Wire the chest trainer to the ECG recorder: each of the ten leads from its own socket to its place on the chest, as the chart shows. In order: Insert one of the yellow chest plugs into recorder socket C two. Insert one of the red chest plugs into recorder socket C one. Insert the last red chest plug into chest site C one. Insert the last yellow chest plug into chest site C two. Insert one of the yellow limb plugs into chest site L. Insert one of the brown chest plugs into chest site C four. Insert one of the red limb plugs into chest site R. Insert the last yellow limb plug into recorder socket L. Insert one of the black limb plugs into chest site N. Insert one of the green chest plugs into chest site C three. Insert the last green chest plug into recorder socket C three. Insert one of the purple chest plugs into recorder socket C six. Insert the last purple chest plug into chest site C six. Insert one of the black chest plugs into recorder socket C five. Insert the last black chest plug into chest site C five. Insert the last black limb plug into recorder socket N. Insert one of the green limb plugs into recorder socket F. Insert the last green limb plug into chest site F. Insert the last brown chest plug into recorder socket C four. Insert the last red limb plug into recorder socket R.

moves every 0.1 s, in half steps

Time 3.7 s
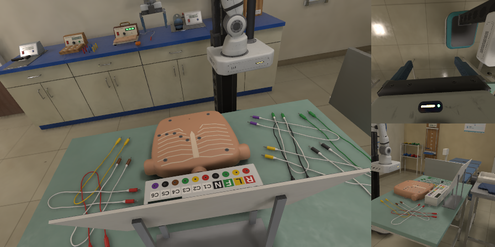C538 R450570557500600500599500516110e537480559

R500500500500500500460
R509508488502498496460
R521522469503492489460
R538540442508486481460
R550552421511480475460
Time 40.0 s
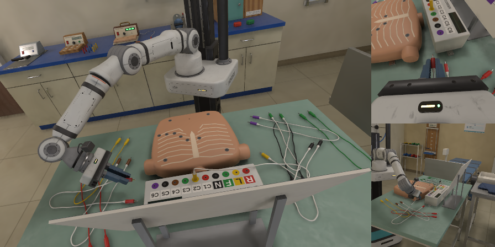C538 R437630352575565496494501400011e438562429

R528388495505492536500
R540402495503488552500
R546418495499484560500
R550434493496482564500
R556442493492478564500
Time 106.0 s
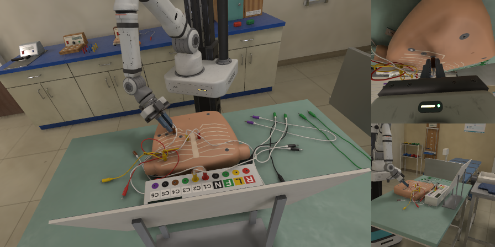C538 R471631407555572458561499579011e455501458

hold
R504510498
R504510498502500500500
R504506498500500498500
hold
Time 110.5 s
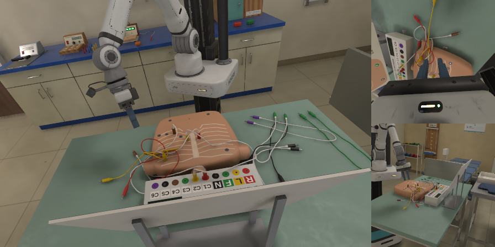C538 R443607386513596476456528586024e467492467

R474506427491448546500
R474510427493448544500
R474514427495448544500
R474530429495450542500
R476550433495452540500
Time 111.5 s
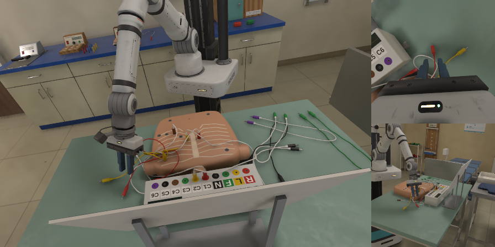C538 R434633359483593468409498542024e465512441

R498524496
R498504500
hold
hold
hold
R492512484498500502496
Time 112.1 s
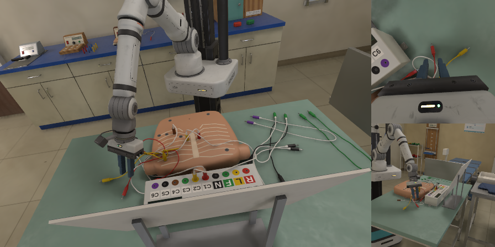C538 R433635359483593468410498543024e465514440

R481526466496498502500
R477540461494496502500
R481540466494496504500
R489528480
R496518490
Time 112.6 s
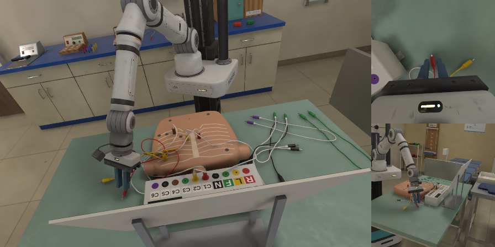C538 R429643351481591464409497541020e462523434

R496512496
R498510500
R500510500
R502510502
R500508502
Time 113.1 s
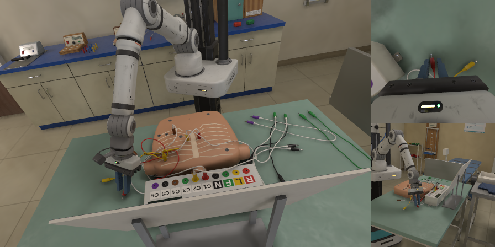C538 R429646350481591464409497541020e461525433

R500506502
R500504502
hold
hold
hold
R500500500500500500480
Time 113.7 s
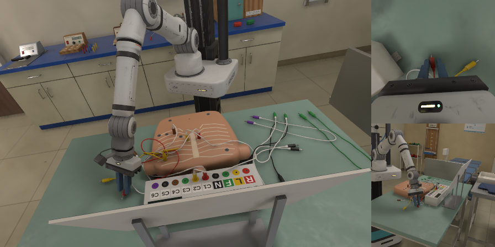C538 R429647351481591464409497541020e461526432

hold
hold
hold
hold
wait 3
R500476502
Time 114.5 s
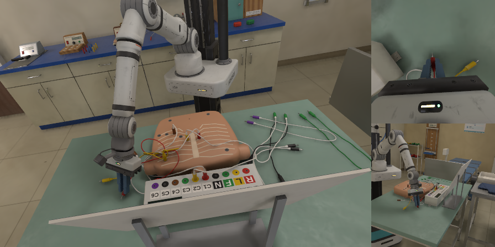C538 R429647351481591464409497541011e461526432

R500450502
R500416500
R504396502500502498500
R522386505496512488500
R544390513491526476500
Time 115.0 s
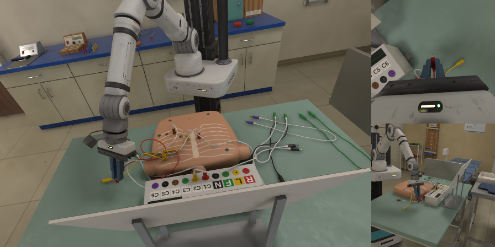C538 R430626351482591464410500544011e464513441

R562410518487536466500
R575428520487542460500
R581446522487546456500
R583452522489546454500
R585462524491546454500
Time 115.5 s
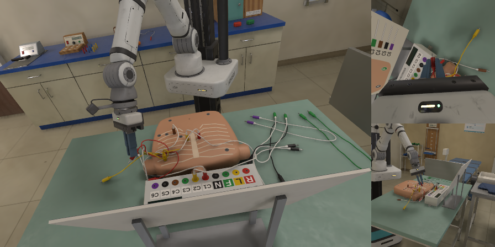C538 R449608356499590457438533571011e471500453

R587468524493546452500
R591476524497546452500
R593480526499544452500
R593484526501544452500
R593488526503544452500
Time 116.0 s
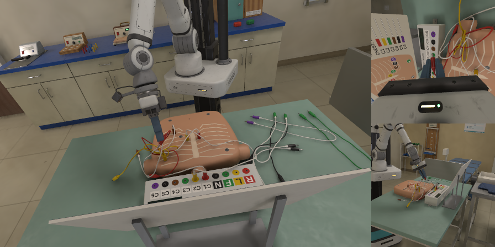C538 R472602363517585451489551585011e478492461

R593492526505544452500
R593494528507544452500
R593494528509544452500
R593496528511544452500
R591498528513542452500
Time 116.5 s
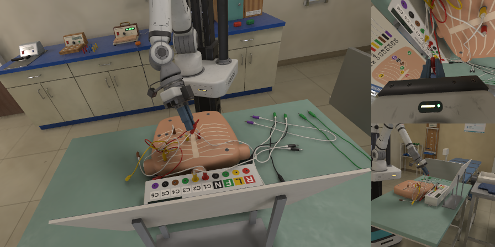C538 R496600370531579446543539582011e485489467

R591500528515542454500
R589506528517542454500
R585514526517540456500
R567538520513532464500
R548562515509522474500
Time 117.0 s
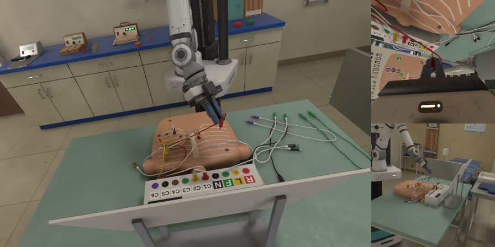C538 R517604376540573444578506563011e491489467

R526586507506512486500
R508596502
R500584500
R498562500
R500532502
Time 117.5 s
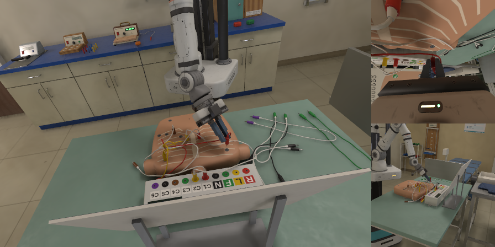C538 R520624377542571444581499559011e493499451

R500512502
R500502502500500502500
hold
R500498500
hold
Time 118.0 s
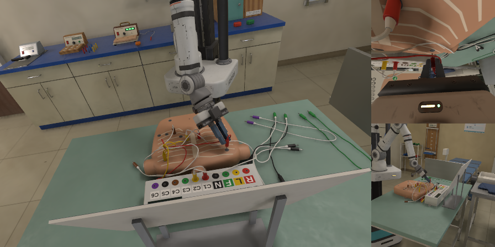C538 R520626377541572444581500559011e493500450

hold
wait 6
R500500500
R500504500
R502508500
R502508500
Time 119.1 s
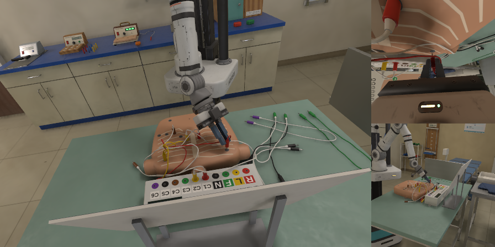C538 R520627377541572443581500559011e493500449

R502506500
R500506500
R500506500
hold
R500504502
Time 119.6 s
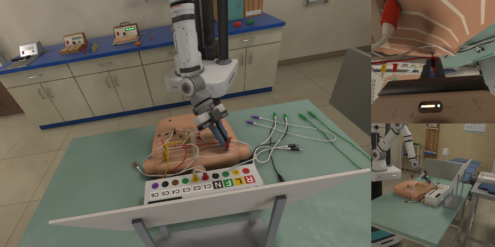C538 R520628377541572443581500559011e494501448

hold
R500500500
hold
hold
hold
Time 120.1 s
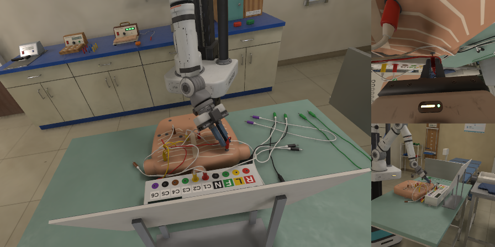C538 R520628377541572444581500559011e494501448

hold
hold
hold
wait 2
R500502500
R500506500
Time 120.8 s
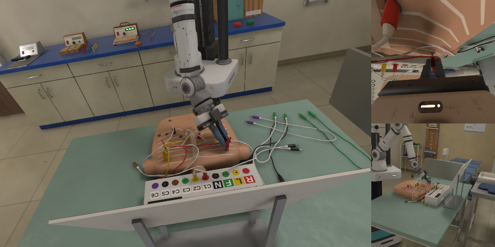C538 R520628377541572443581500559011e493501448

R500508500
hold
hold
R500506500
hold
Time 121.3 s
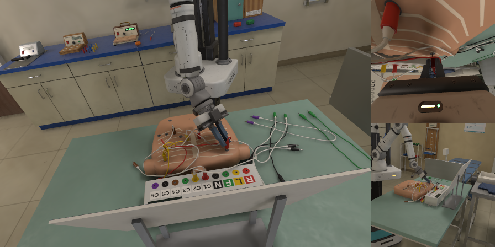C538 R520629377541571443581500559011e493502448

R500504498
R500502496
R502504498
hold
R502506498500500498500
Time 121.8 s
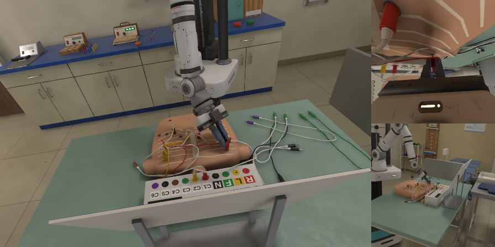C538 R520629377541572443581500559011e494502447

R502508498
R500508500
R500508500
R500508500
R502508500
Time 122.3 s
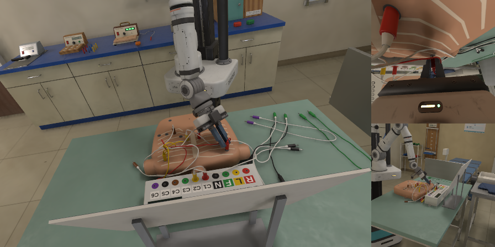C538 R520630377542571443581499559011e493503446

R502510500500500500500
hold
R502512500500500500500
hold
R500512498500500500500
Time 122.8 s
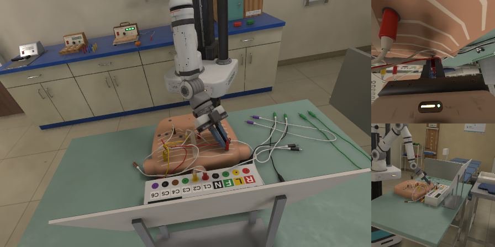C538 R520630377542569442581500558011e493503446

R500512498500500500500
R502512498498500500500
hold
R502510498500500500500
R502510498500500498500
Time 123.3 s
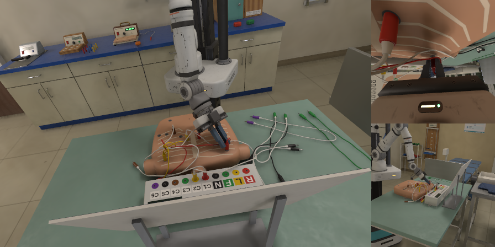C538 R520630377543567440581500558011e493504445

hold
R502510498500500500500
R502512498500500500500
hold
R502512498500500500500
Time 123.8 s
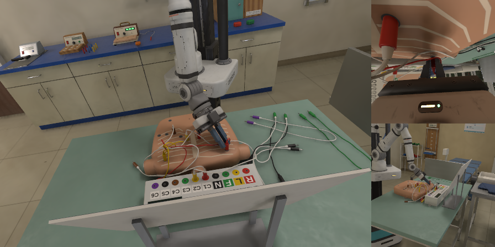C538 R519631377544566439581500558011e492505444

R502512498500500500500
R502512500500500500500
R502512500500500500500
R504508498500500498500
R504506498498500498500
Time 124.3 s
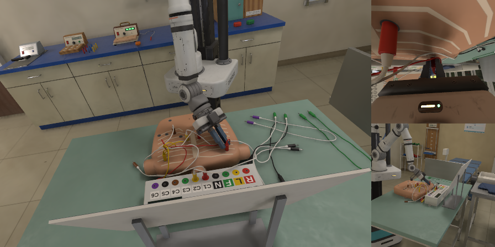C538 R519632377545564438581499558011e492506443

R504508498
hold
R502510498
R502510498500500500500
R502512498
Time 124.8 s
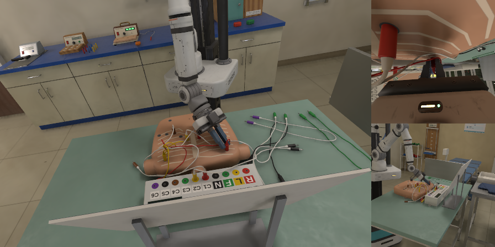C538 R519632377545562437581500558011e492506442

R502512498500500500500
hold
R502510498500500500500
R500502498500500500500
hold
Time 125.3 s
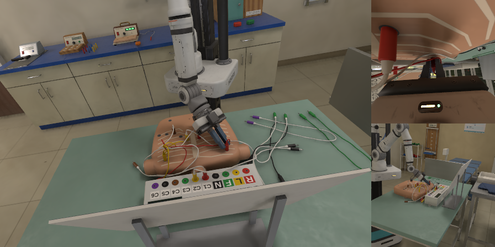C538 R519632377546561436581500558011e491507442

hold
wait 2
R500498498
R500496498
hold
hold
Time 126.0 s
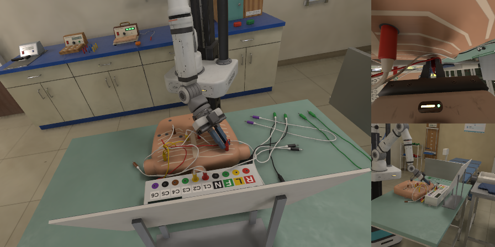C538 R519632377546562436581500558011e492507442

R500496498498500500513
hold
hold
hold
hold
hold
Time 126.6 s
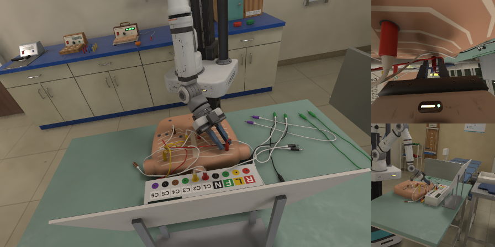C538 R519631377546562436581500558024e492506443

R496494510
R487480522
R473462541502500500500
R460444559
R450434565500498500500
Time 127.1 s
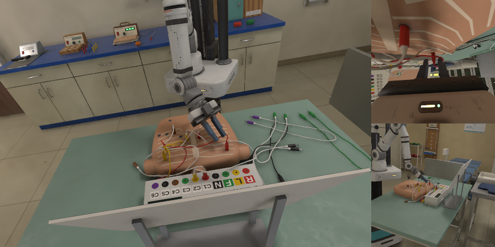C538 R514624384546562436581500558024e488499450

R443432557500496500500
R443440531500490500500
R442450501502482504500
R443464477502476510500
R443472461504474514500
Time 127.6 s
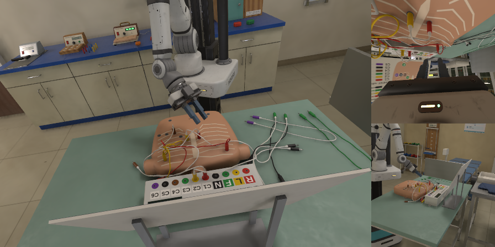C538 R500610390551564442574502567024e479490465

R445480457505472520500
R443484455507472526500
R443490453507472530500
R441494454507474534500
R441498454507474540500
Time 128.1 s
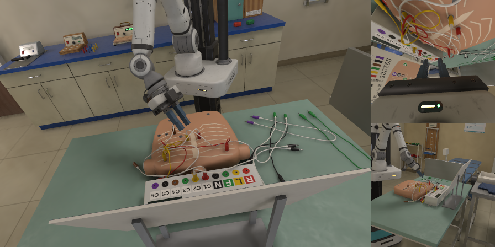C538 R486606379547578458554512583024e475492463

R441498453507476542500
R441502453507478544500
R441506456507480546500
R443512455505480548500
R445516455505482548500
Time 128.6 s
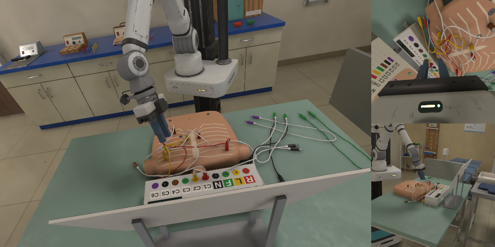C538 R470607367521593471530523593024e476496456

R449522459505482548500
R449528461505482548500
R451540463505484546500
R453554465503486542500
R459572475501488532500
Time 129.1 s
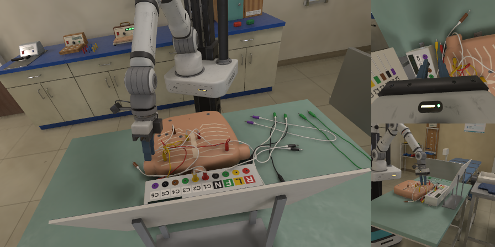C538 R457616357487596475506526596024e478505445

R468588489
R476590501500498506500
R480574505
R488546504
R496520502
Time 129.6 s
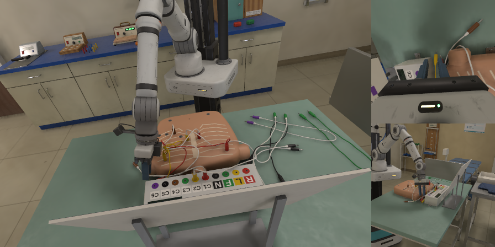C538 R451635355480595475501526597024e475515436

hold
hold
hold
hold
R494524498506492496491
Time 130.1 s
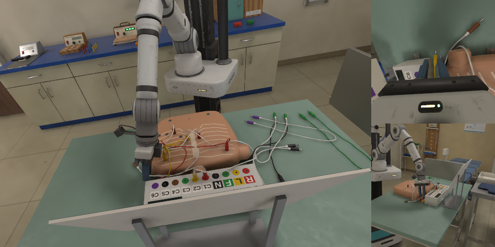C538 R451636355480595475501526597024e475515436

R490546496512486494500
R490546496510488496500
R498526496504496498500
R504510500
R504508500
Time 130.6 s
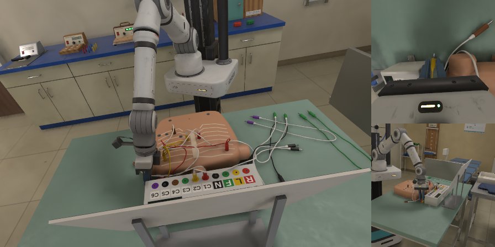C538 R450644354485597479495520598015e473522432

R504510498
R504508500
R504506498
R502506500
R502504500
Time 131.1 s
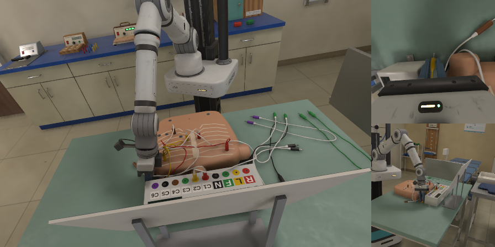C538 R451646354484597479495520598015e473523431

R502502500
hold
hold
hold
hold
R500502500500500500485
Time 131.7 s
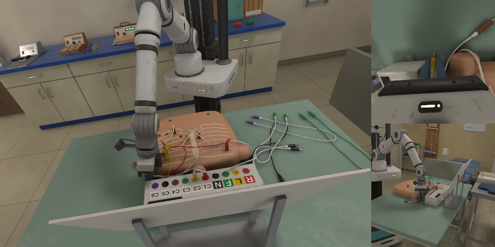C538 R451646354484597479495520598015e473523431

hold
hold
R500500500
hold
hold
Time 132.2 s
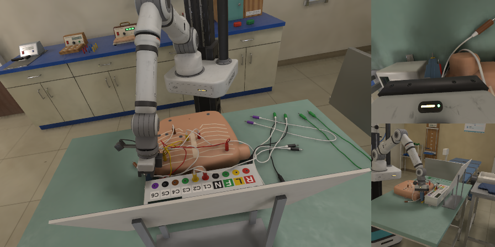C538 R451646354484597479495520598000e473523431

hold
R500498500500500500516
R500496500
R496494500
R490494500
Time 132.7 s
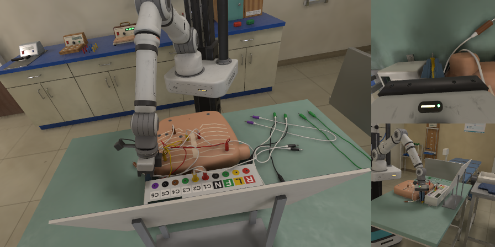C538 R451645354484597479495520598013e473523431

R488496500
R490498500
hold
R498500502
hold
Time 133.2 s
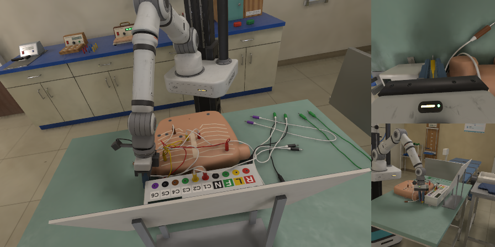C538 R449645354484597479495520598016e472523431

hold
hold
R496508498524498483500
R494512496543498469500
R496516494537498471500
R496514494
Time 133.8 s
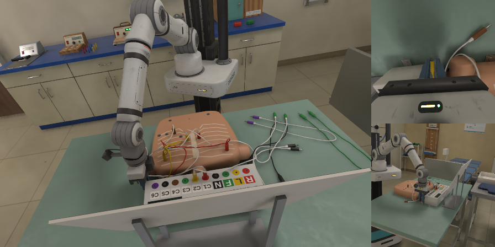C538 R448646355499600500495500600014e467532427

R496516492502500498500
R496518492
R496518492
R498504498
hold
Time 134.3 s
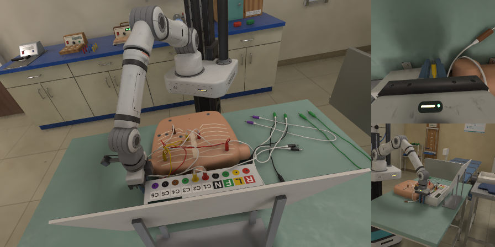C538 R448649353500600500495500600016e466535425

R500500502
hold
hold
hold
hold
R500500500500500500484
